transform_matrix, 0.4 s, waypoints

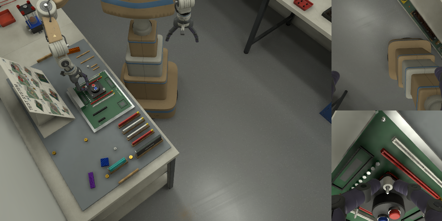R 482 -284 67, 4 24 -97, -98 17 0, 17, tips 0 -17 145, 0 17 146. L 369 255 360, 0 0 -100, 0 -100 0, 126, tips 0 75 146, 0 -74 147. Base. Camera 1314 224 1388, -47 -3 -88, -5 100 0
right matrix: -0.169 -0.985 0.041 0.482 -0.954 0.174 0.243 -0.284 -0.246 0.002 -0.969 0.067; gripper: 0.017; thumb: 0.000 -0.017 0.145; index: 0.000 0.017 0.146
left matrix: 1.000 -0.001 -0.002 0.369 -0.001 -1.000 0.001 0.255 -0.002 -0.001 -1.000 0.360; gripper: 0.126; thumb: 0.000 0.075 0.146; index: 0.000 -0.074 0.147
base: 0.000 0.000 0.000

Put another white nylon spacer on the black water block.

right matrix: -0.188 -0.981 0.041 0.469 -0.955 0.192 0.225 -0.287 -0.229 0.003 -0.973 0.100; gripper: 0.023; thumb: 0.000 -0.020 0.145; index: 0.000 0.020 0.146
left matrix: 1.000 -0.001 -0.003 0.369 -0.001 -1.000 0.000 0.255 -0.003 0.000 -1.000 0.360
